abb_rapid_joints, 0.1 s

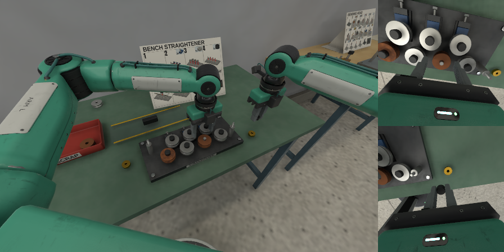R joints 92 36 -85 98 92 -95 25, 601 -155 133, 0 1 -100, 59 -81 0, 20. L joints 94 25 -93 106 93 -88 117, 525 39 95, 0 0 -100, 60 -80 0, 62. Torso joints 584. Camera 135 14 526, 68 13 -72, 19 -98 0
T_ROB_R: MoveAbsJ [92.0,36.3,-85.4,97.9,92.2,-95.0,25.5], vmax, fine, tool0;
T_ROB_R: g_MoveTo 19.7;
T_ROB_L: MoveAbsJ [94.2,25.0,-93.2,105.7,93.2,-87.6,117.2], vmax, fine, tool0;
T_ROB_L: g_MoveTo 62.1;
Set_torso [584.3];

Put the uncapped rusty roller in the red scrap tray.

T_ROB_R: MoveAbsJ [92.0,36.2,-85.5,98.0,92.1,-95.0,25.5], vmax, fine, tool0;
T_ROB_R: g_MoveTo 7.8;
T_ROB_L: MoveAbsJ [93.8,23.5,-93.1,106.1,93.0,-87.4,119.1], vmax, fine, tool0;
